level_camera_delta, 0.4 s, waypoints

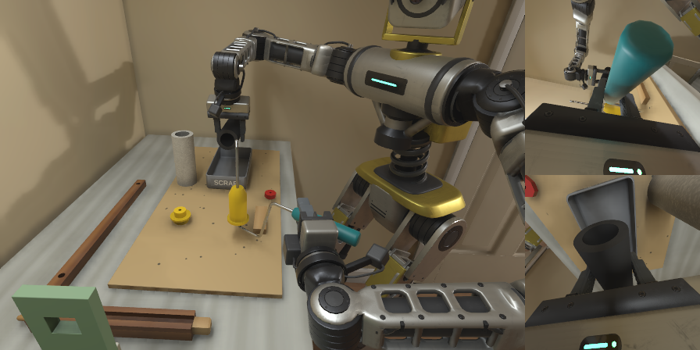R -82 309 791, 2 97 25, -100 0 5, 57. L 84 307 424, -6 -1 100, 1 100 1, 25. Base. Camera 448, 2 48 88, 100 -4 0

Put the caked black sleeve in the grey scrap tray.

R500528504507500500494 L500500500500500500475 B499500500
